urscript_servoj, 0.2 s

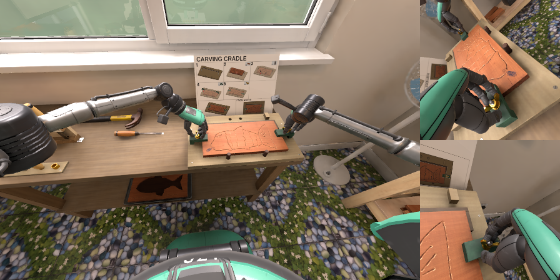R joints 48 68 -54 103 34 -74 82, 530 -401 53, 2 0 -100, 73 -69 1, 18, tips 13 29 124, 22 54 122, 6 69 126, -12 51 118, -28 62 110. L joints 86 24 -96 69 118 -55 -65, 536 1 49, 0 -1 -100, 11 99 -1, 21, tips 18 -28 124, 26 -68 126, 4 -59 123, -13 -56 121, -28 -61 110. Torso joints 232. Base. Head -6 44. Camera 139 -7 512, 61 -8 -79, -10 -99 2
servoj([0.8335, 1.1878, -0.9365, 1.8012, 0.5863, -1.2903, 1.4302]) # right
rq_move(208) # right
set_thumb([0.013, 0.029, 0.124]) # right
set_index([0.022, 0.054, 0.122]) # right
set_middle([0.006, 0.069, 0.126]) # right
set_ring([-0.012, 0.051, 0.118]) # right
set_little([-0.028, 0.062, 0.110]) # right
servoj([1.5032, 0.4184, -1.6745, 1.2030, 2.0582, -0.9633, -1.1314]) # left
rq_move(200) # left
set_thumb([0.018, -0.028, 0.124]) # left
set_index([0.026, -0.068, 0.126]) # left
set_middle([0.004, -0.059, 0.123]) # left
set_ring([-0.013, -0.056, 0.121]) # left
set_little([-0.028, -0.061, 0.110]) # left
set_torso([0.232])
set_base([0.000, 0.000, 0.0000])
set_head([-0.1062, 0.7671])

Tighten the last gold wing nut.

servoj([0.8236, 1.2309, -0.9379, 1.7922, 0.6322, -1.1717, 1.2907]) # right
rq_move(166) # right
set_thumb([0.014, 0.025, 0.124]) # right
set_index([0.021, 0.077, 0.125]) # right
set_middle([0.004, 0.070, 0.125]) # right
set_ring([-0.012, 0.076, 0.121]) # right
set_little([-0.028, 0.071, 0.109]) # right
servoj([1.5414, 0.4543, -1.7370, 1.2818, 2.0369, -0.8477, -0.9749]) # left
rq_move(167) # left
set_thumb([0.016, -0.023, 0.124]) # left
set_index([0.021, -0.073, 0.125]) # left
set_middle([0.004, -0.070, 0.125]) # left
set_ring([-0.013, -0.067, 0.121]) # left
set_little([-0.028, -0.071, 0.110]) # left
set_torso([0.231])
